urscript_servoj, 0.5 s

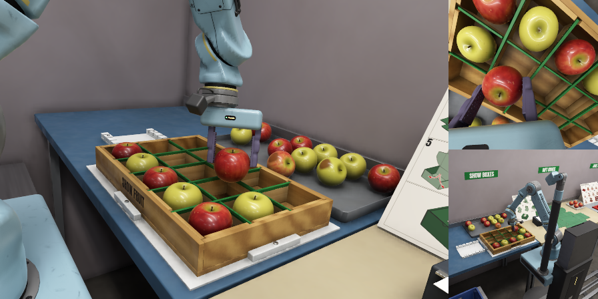R joints -19 30 0 119 -23 50 -31, 445 106 103, -15 -18 -97, -70 71 -2, 64. Torso joints 486. Base. Camera 106 -357 299, 58 75 -30, 80 -59 8
servoj([-0.3281, 0.5298, -0.0015, 2.0744, -0.4071, 0.8700, -0.5366])
rq_move(28)
set_torso([0.486])
set_base([0.000, 0.000, 0.0000])

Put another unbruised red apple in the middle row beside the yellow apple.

servoj([-0.3390, 0.5894, 0.0000, 2.1184, -0.3883, 0.7895, -0.4913])
rq_move(41)
set_base([0.000, 0.000, -0.0001])
